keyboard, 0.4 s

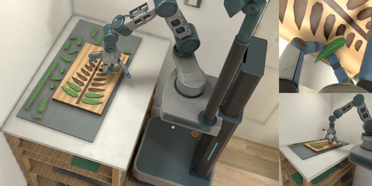R -46 1412 1170, -1 100 4, 42 -3 91, 17, tips 0 -18 157, 112 0 148, 0 19 158, -111 0 148. Base. Camera 1491, 6 81 59, 100 -8 0

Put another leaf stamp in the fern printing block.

> a42 f4 s83 i1 q22 l1 x15
